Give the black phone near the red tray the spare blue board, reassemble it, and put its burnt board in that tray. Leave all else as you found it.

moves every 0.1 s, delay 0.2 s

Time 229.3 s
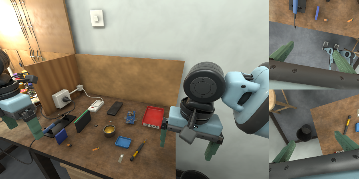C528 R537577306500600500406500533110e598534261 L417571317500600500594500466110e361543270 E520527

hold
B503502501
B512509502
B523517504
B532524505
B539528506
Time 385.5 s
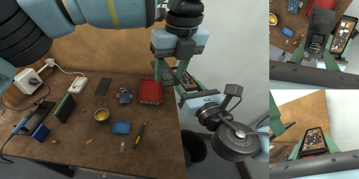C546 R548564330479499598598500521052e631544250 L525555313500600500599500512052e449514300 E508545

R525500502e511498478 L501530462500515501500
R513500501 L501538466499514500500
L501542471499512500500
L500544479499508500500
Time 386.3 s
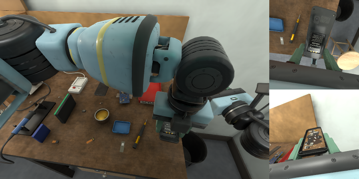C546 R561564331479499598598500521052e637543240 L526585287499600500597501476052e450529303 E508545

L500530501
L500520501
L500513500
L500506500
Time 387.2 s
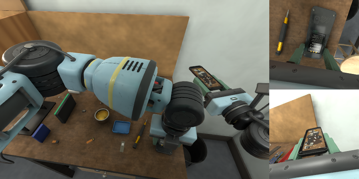C546 R561564331479499598598500521052e637543240 L526602287500600500597500476052e451537304 E508545

hold
hold
L500497499
L500486499
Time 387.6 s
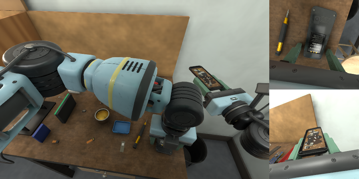C546 R561564331479499598598500521052e637543240 L526602287500600500597500476069e451537304 E508545

L500471500
L500459501
L496455504e493474498
L490456510500499500500e488473499
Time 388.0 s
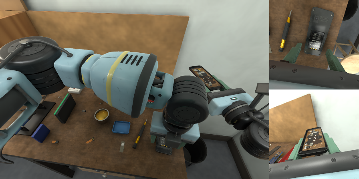C546 R561564331479499598598500521052e637543240 L526594287500600500597500476069e450531304 E508545

R495501503499502503500 L482466519500497500500
R485503508498504507500 L474482529499495500500
R475505513496506511500 L468494535499494500497
R470507516495508514500 L466499538500493500500
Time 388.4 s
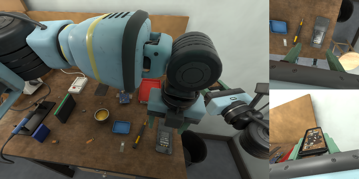C546 R560564332481500598598503519052e634544245 L520577294500600500598500479069e441524304 E508545

R467508516494509516500e466510545 L466500537501494500500
R466508515494509516500e463510542 L466500537500494501500
R467507516494509515500 L466500537500494501500
R467507516494508515500 L466500537500494500500
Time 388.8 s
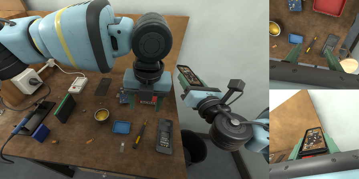C546 R546567338492505600596526507052e620548264 L505576310500600500599500489066e426526303 E508545

R467507515494508516500 L466501537500494500500e477501496
R467507515494509516500 L467500537501494500500
R467508515494509515500 L467499537501494500500
R467508515495508515500e458512518 L467500537500494500500
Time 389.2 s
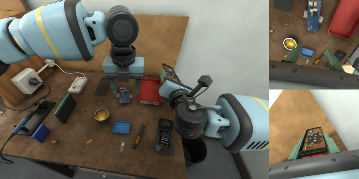C546 R532571345503513599587548491052e602555276 L490576326500600499600500498066e416527302 E508545

R469508514495507514500e460510514 L471500532500494500500
R472507513495507513500e464509510 L477500525500496500500
R481504509497505509500 L485500516501497500500
R492502503499502504500
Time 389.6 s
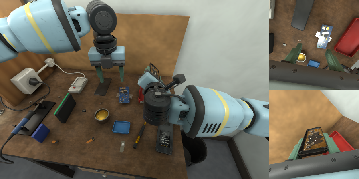C546 R518574352511523597572565476052e585560283 L477576341500600499600500507066e411528300 E508545

L500500501
hold
hold
hold
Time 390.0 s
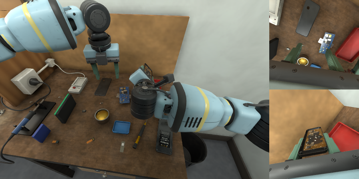C546 R514575354513526596567569472052e582561283 L474577344500600500600500509066e410528300 E508545

R500503500499502505500
R500507500498504510500
R500511501498505514500
R500512501498506516500
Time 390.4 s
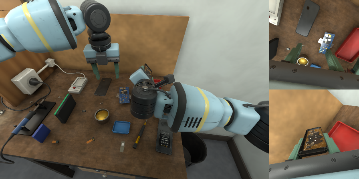C546 R514577354513528595561573469052e581563283 L474577344500600500600500509066e410528300 E508545

R500513500497506517500
R500513499497506517500
R500513500497506517500
R500512500497506517500
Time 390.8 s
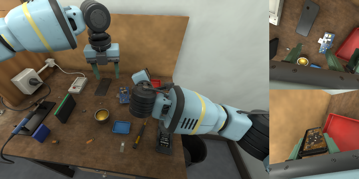C546 R514582354514536592538584462052e580571281 L474577344500600500600500509066e410528300 E508545

R500510500498506517500
R500507500499507517500e498511496
R500503500501508517500e497509497
R500500500502508517500
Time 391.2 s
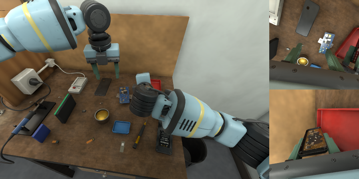C546 R514587354512542590511589457052e579576279 L474577344500600500600500509066e410528300 E508545

R500499500503508516500
R500499500502508516500
R500498501502508516500
R500499501502507516500
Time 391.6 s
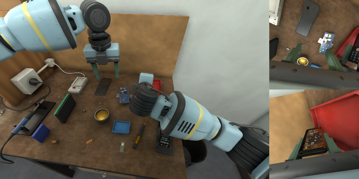C546 R515586354513542590482590460052e577581276 L474576344500600500600500509066e410528300 E508545

R500499501503506514500
R500499500502505511500
R500500500501503506500
R500500500500501502500
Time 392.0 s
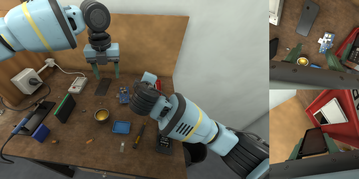C546 R514586354512542590460585466052e575585274 L474576344500600500600500509066e410528300 E508545

hold
hold
hold
R500496500501498495500
R500492500502496490500
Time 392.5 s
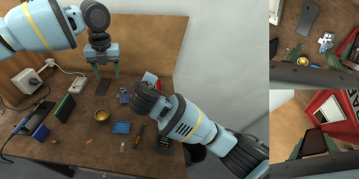C546 R515586354512542590458584466052e575585274 L474576344500600500600500509066e410528300 E508545

R501490499502495487500
R501489498502494484500e507485507
R501488498502494483500
R501489498502494483500
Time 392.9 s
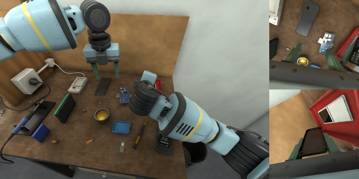C546 R515583354513538592474590466052e577581277 L474576344500600500600500509066e410528300 E508545

R501490496502493482500
R502490495503493483500
R502491495503494483500
R502492494504494483500
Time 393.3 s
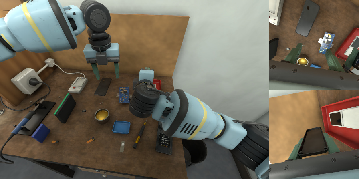C546 R515578353513531594503595468052e580575279 L474576344500600500600500509066e410528300 E508545

R503492493504494483500
R503493492504494483500
R504493491504494483500e512485502
R504494491503494483500
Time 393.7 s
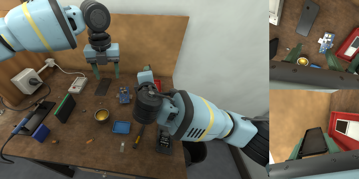C546 R516574350511523597530592475052e585571279 L474576344500600500600500509066e410528300 E508545

R504494490503494483500
R504495490504494483500 L502500500
R504495490504494483500 L510500499
R503495490504494483500 L521501497
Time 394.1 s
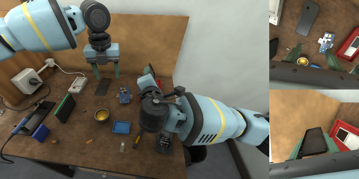C546 R518572345507515599555582484052e591565279 L474576344500600500600500509066e410528300 E508545

R504495490504495483500 L532505496
R504495490504494482500 L536510495e528502507
R504495490504494482500 L524516497e519505505
R503495490504494483500e511483498 L509519499500500500500e506507503
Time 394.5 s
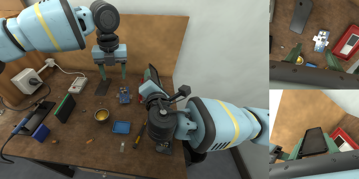C546 R520569341501507600576565494052e596559279 L485578343500600500600500509066e420529303 E508545

R502495490503494483500e511482498 L500514500
R503495489503494483500e511483497
R504496489504494483500e511485496
R503494490504494483500e510484496
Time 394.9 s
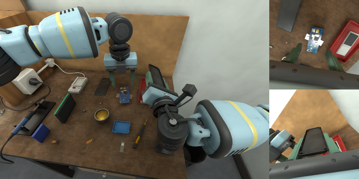C546 R521567336493503600591542505052e601552278 L489584342500600500600500508066e422531303 E508545

R503495490504494483500e510485495 L500500500
R503496490504494483500e510484495
R503496490503495485500
R502496491503496487500
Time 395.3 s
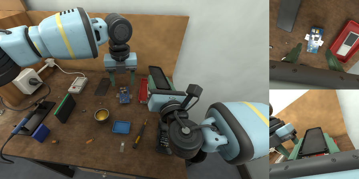C546 R522565331485499599597516515052e606545276 L489584342500600500600500508066e422531303 E508545

R501498495502497492500
hold
hold
hold
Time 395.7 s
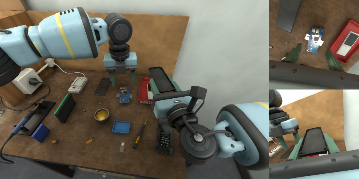C546 R523564328479499598598500521052e608542274 L489584342500600500600500508066e422531303 E508545

L500507500
L500515500
L500522500
L501526500
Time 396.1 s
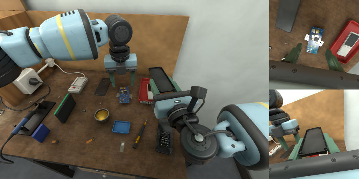C546 R523564328479499598598500521052e608542274 L489587342500600500600500508066e422533304 E508545

L501524500
L500520499
L500515500500501500500
L500511500e501502500
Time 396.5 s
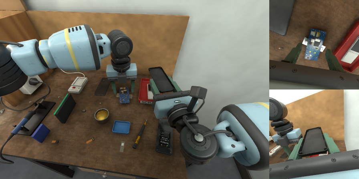C546 R523564328479499598598500521052e608542274 L489597342500600500600500508066e422538304 E508545

L500505500500500500500
hold
hold
L500500500500500500473
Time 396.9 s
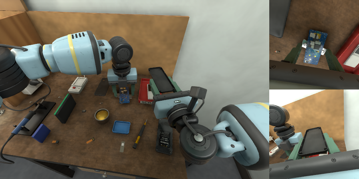C546 R523564328479499598598500521052e608542274 L489601342500600500600500508066e422539304 E508545

hold
hold
hold
hold
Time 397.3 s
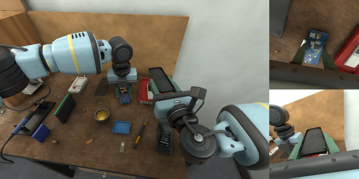C546 R523564328479499598598500521052e608542274 L489601342500600500600500508043e422539304 E508545

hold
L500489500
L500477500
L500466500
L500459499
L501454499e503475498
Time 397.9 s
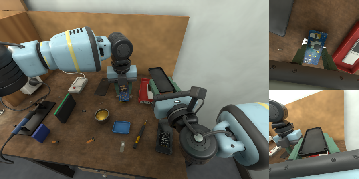C546 R523564328479499598598500521052e608542274 L489594342500600500600500508043e422535304 E508545

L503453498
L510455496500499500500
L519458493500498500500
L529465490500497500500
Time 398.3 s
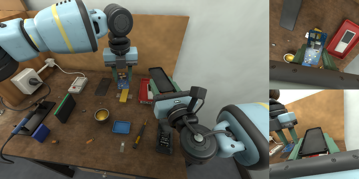C546 R523564328479499598598500521052e608542274 L490574342500600500600500508044e424525303 E508545

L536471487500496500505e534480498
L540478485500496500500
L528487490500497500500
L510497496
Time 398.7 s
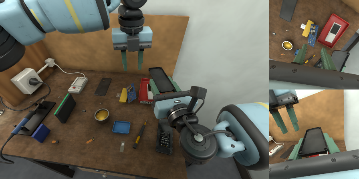C546 R523564328479499598598500521052e608542274 L504559337500600500599500513039e438517302 E508545

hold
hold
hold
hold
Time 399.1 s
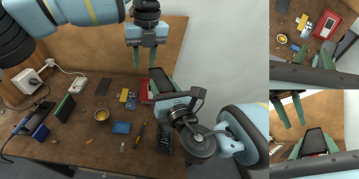C546 R523564328479499598598500521052e608542274 L509557335500600500599500515039e440517302 E508545

R511500501 L497510498500503502503
R525500502 L493521496500506504509
R538500502 L491533494500508505500
R544500502e537493466 L489540492500510507505
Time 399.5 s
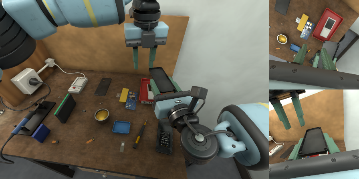C546 R527564329479499598598500521052e613541271 L508560334498600500599502512048e439519302 E508545

R539501502 L487543491499512508500
R529500502 L487542492499512507503e494515503
R516500501 L489535494500509505500
L492525495500507504500
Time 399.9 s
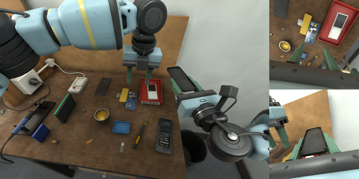C546 R543564329479499598598500521052e626539257 L502577331488599500599512496056e436526304 E508545

R500500500 L496513497
L499504499500501501500
hold
hold
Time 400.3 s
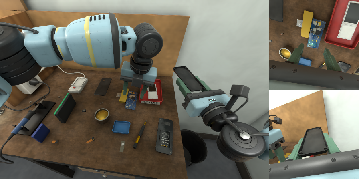C546 R546564329479499598598500521052e627539256 L500586329483599502598517487056e435529304 E508545

L499507499
L497515496500500501500
L495521495
L495523495
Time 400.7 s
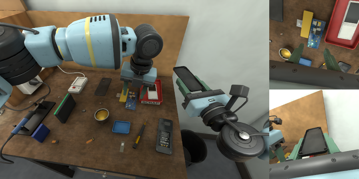C546 R546564330479499598598500521052e627539256 L499589328483598502598518487056e435530305 E508545

L496521497
L497517499
L498513500
L499510500e500501500
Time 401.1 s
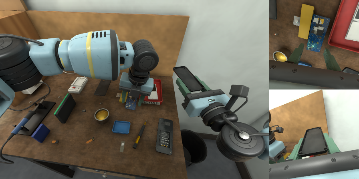C546 R546564330479499598598500521052e627539256 L497598327482598502597518487056e433535305 E508545

L499505500e501499500
L499502501500500501500
hold
L499503500500500501484
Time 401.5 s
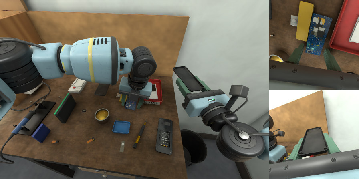C546 R546564330479499598598500521052e627540256 L497601327482598502598518487056e433536305 E508545

hold
hold
hold
hold
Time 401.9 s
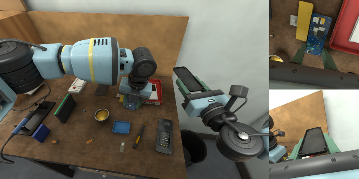C546 R546564330479499598598500521052e627540256 L497601327482598502597518487043e433536305 E508545

L499502501500500501496
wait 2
L499498501
L498494500500500500500
L499492500500500498500
L500493500499500496500
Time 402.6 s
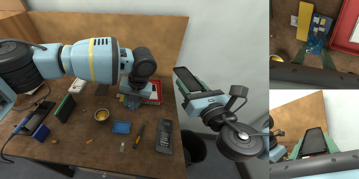C546 R546564330479499598598500521052e627539256 L497600327482598502597518487039e433536305 E508545

hold
L500499500500500499500
hold
hold
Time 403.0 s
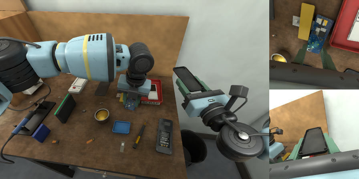C546 R546564330479499598598500521052e627539256 L497598327485599501598515487039e431535305 E508545

L500497500500500496511
L501494500499500492523
L500493500499500490500
L500494499499500491500
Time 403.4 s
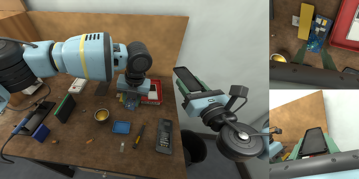C546 R546564330479499598598500521052e627540256 L497597327491600501599509487056e427535305 E508545

L500496500500499495500
L501498500500499498500
L500500500
hold
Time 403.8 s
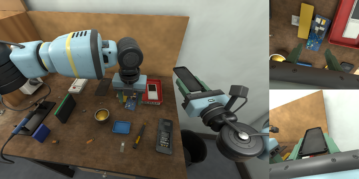C546 R546564330479499598598500521052e627540256 L497595327500600500599500487062e423536304 E508545

hold
L500500500
L500502500500502500497
L499505499500505500500
L498507499500507500500
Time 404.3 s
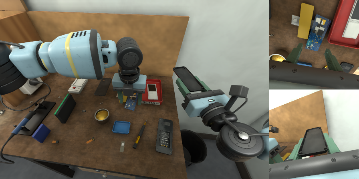C546 R546564330479499598598500521052e627540256 L497596327500600500599500486059e423536304 E508545

L498508499500507500500
L499509499500506500500
L500509499
L500509500
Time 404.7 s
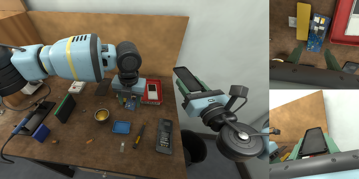C546 R546564330479499598598500521052e627540256 L496599326500600500597500476059e422538304 E508545

L500509500
L500507500
hold
hold
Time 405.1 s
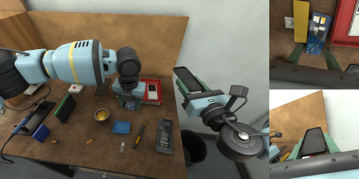C546 R546564330479499598598500521052e627540256 L496603326500600500597500476059e422541304 E508545

L500500500500500500480
hold
hold
hold
hold
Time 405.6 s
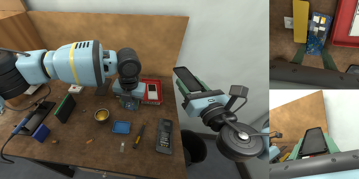C546 R546564330479499598598500521052e627540256 L496603326500600500597500476043e422540304 E508545

hold
L500499496500499500500
L499498491500498500500
L499498488500498500500e495495499
L499499487500498500500
L499500487500497500500
